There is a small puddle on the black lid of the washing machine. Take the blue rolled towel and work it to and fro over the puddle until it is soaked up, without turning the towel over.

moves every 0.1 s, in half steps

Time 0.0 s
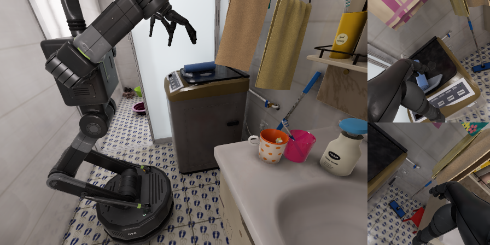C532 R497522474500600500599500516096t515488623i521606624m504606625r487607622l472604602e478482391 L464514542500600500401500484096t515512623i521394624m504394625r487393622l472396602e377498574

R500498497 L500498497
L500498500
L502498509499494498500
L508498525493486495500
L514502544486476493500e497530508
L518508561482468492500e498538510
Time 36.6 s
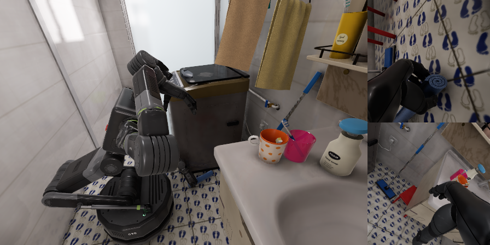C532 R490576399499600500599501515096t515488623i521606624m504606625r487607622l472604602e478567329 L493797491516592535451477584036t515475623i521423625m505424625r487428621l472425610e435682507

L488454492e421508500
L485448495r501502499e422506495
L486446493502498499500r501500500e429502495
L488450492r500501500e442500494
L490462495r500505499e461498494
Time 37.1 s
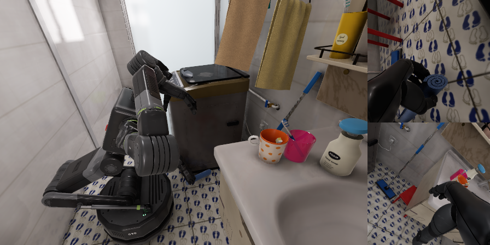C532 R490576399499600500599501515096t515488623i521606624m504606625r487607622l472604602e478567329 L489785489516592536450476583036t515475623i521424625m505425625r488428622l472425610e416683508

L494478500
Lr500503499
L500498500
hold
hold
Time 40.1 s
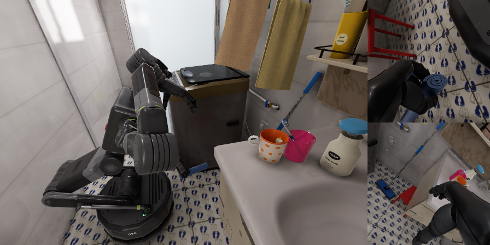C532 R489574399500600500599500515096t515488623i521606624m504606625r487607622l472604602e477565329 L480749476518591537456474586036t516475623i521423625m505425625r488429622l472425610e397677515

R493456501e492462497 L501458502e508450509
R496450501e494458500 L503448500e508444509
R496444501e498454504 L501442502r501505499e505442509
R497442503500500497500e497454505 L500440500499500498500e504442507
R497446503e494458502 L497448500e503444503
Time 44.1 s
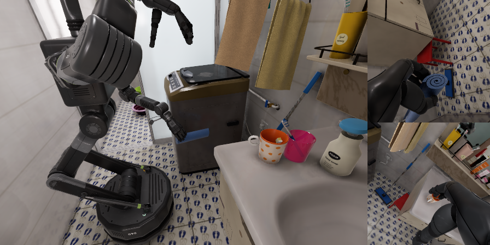C532 R490513399500600500599500516096t515488623i521606624m504606625r487607622l472604602e466510331 L481660475533591525456491589036t515475623i521423625m504425625r488430621l472425610e395600530

L515390505486504483500
L515392505489502484500
L520390504493500482500e498488523
L521394506496500483500e503492513
L524394506498498483500
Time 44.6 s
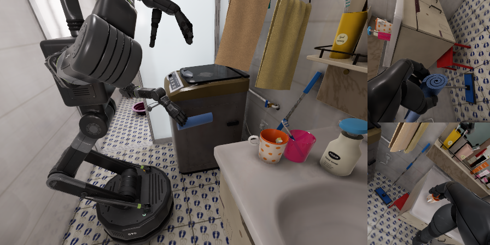C532 R490513399500600500599500516096t515488623i521606624m504606625r487607622l472604602e466510331 L486633476546587516457506590036t515475623i521423625m504425625r488430621l472425610e394596538

L529394507500498482500
L535396510501496483500
L536398511501496483500m500512495r500501500
L539398512501496483500
L539400512501496483500
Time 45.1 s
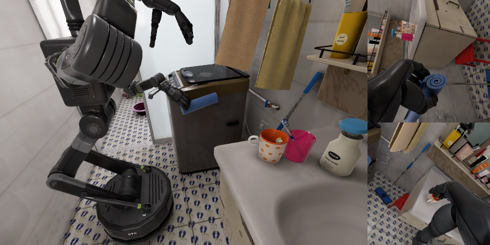C532 R490513399500600500599500516096t515488623i521606624m504606625r487607622l472604602e466510331 L495607479558580518456512589036t515475623i521423625m504426624r488430621l472425610e402594539

L540398513498494483500
L541398517494488481500
L539400524489482481500
L539402533483476480500e530504480
L538404538482474482500e529504478
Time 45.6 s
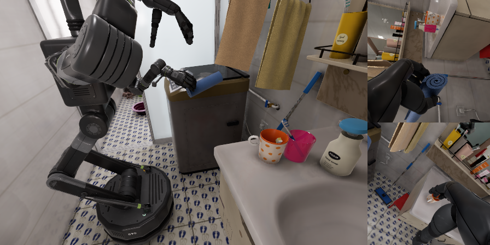C532 R490513399500600500599500516096t515488623i521606624m504606625r487607622l472604602e466510331 L504584483566572520450523583035t516475623i521423625m504426624r488430621l472425610e413593538

L538408544482474482500e531500481
L533416545483478483500e531496487
L531426545484480485500e528496489
L527436540487482488500
L521450534490484488500
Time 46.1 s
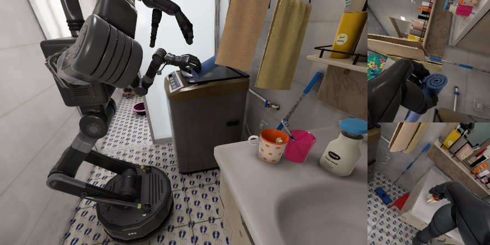C532 R490513399500600500599500516096t515488623i521606624m504606625r487607622l472604602e466510331 L514563494571566523439542567035t516475623i521423625m504426624r488430621l472425610e420592534

L511470519
hold
L498496501
hold
hold
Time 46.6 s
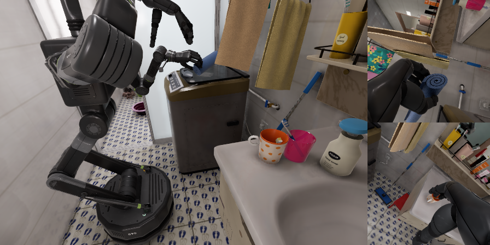C532 R490513399500600500599500516096t515488623i521606624m504606625r487607622l472604602e466510331 L516558497572564525437547562035t516475623i521423625m504426624r488430621l472425610e422592534

hold
hold
hold
L497498503
hold
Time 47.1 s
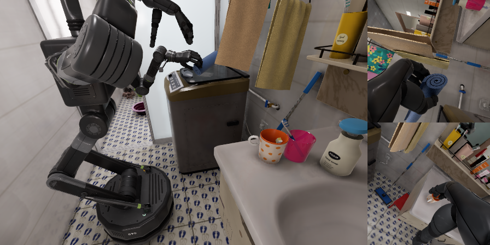C532 R490513399500600500599500516096t515488623i521606624m504606625r487607622l472604602e466510331 L516558497572564525437547562035t516475623i521423625m504426624r488430621l472425610e422592534

hold
hold
L503486516493494495500
L510474533487488490500
L516462549481482487500
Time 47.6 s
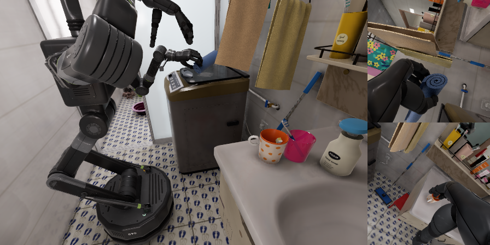C532 R490513399500600500599500516096t515488623i521606624m504606625r487607622l472604602e466510331 L517556500573563525436551557035t516475623i521423625m504426624r488430621l472425610e421592533

L520456560477478485500
L520452567473474484500
L520452567472474482500t501467488i499523494r499500500
L519456565474476482500
L521456564474476482500
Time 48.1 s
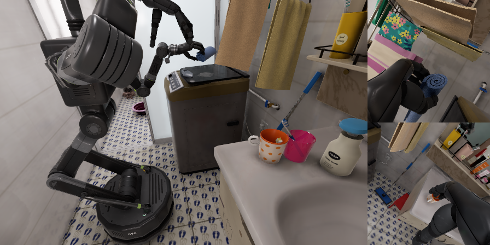C532 R490513399500600500599500516096t515488623i521606624m504606625r487607622l472604602e466510331 L522545516576559526435570530035t516475623i521423625m504426624r488430621l472425610e424593529

L520460567474474482500
L519460565473474481500m501511497r500499501
L519466565474476482500
L519466565474476482500e522492486
L518470567475478480500r500498500e517490501
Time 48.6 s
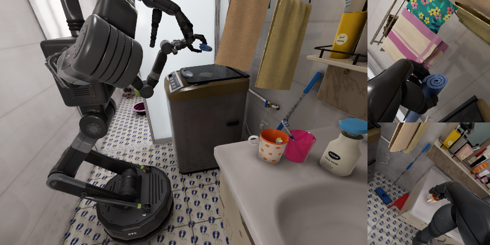C532 R490513399500600500599500516096t515488623i521606624m504606625r487607622l472604602e466510331 L527537531579555528442582502036t516475623i521423625m504426624r487429622l472425610e430593522

L516470568473480478500e511490509
L516472565472484477500e514492498
L516472568474484475500r500503499e519488497
L516474565474484475500r500505499e519490497
L515472566474484475500e520486502
